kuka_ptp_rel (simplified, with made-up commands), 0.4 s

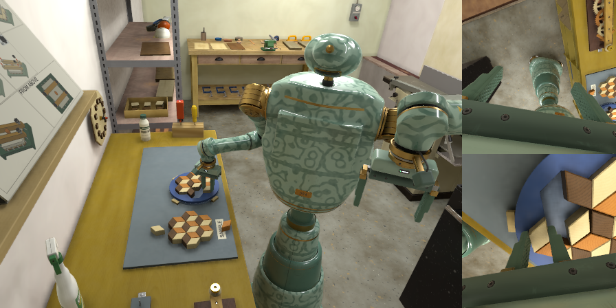R joints -41 -6 49 131 68 -117 0, 48 -426 55, 0 0 -100, 1 -100 0, 29. L joints 129 32 -109 80 161 -119 86, 481 200 502, 0 0 -100, 0 -100 0, 110. Torso joints 481. Base. Camera 1087 69 935, -80 -30 -52, -37 93 4

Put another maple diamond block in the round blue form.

R: PTP_REL {A1 -0.05, A2 -0.18, A3 -0.09, A4 -0.25, A5 -0.42, A6 0.55, A7 -0.48}
R: GRIP(21.2)
